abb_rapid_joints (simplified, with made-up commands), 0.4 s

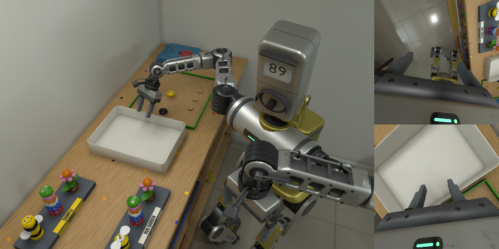R joints 93 134 -99 109 -78 63 -38, 200 -575 117, 45 7 -89, 15 -99 0, 53. L joints 152 40 -119 100 136 -98 51, 359 186 400, 0 0 -100, 0 -100 0, 110. Torso joints 351. Base. Camera 707 410 1069, -44 -58 -69, -80 61 1
T_ROB_R: MoveAbsJ [93.5,134.5,-98.8,108.7,-77.8,63.0,-38.4], v10, fine, tool0;
T_ROB_R: g_MoveTo 52.9;
T_ROB_L: MoveAbsJ [152.2,39.5,-119.3,99.9,136.5,-98.1,51.3], v10, fine, tool0;
T_ROB_L: g_MoveTo 110.0;
Set_torso [351.4];
Set_base [0.0,0.0,0.0];

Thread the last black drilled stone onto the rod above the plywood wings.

T_ROB_R: MoveAbsJ [96.3,144.8,-102.0,99.6,-72.8,64.6,-55.3], v300, fine, tool0;
T_ROB_L: MoveAbsJ [152.1,39.7,-119.4,100.4,136.3,-97.8,51.5], v10, fine, tool0;
Set_torso [354.3];
Set_base [0.0,0.1,0.0];
